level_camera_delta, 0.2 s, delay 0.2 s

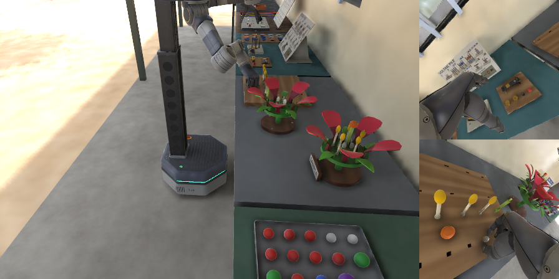R 226 639 1376, 0 100 0, 64 0 -77, 14, tips 15 26 124, 15 68 125, 6 44 74, -10 40 66, -21 39 60. L 267 407 1947, -1 100 0, -100 -1 8, 96, tips 15 12 123, 21 -106 124, 4 -106 125, -13 -107 122, -28 -104 102. Base. Camera 1519, -1 58 81, 100 2 0

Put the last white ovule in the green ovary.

R500500500500500500492t500506500i500494500m500500500r500500500l499500499 L500500500 B500500500
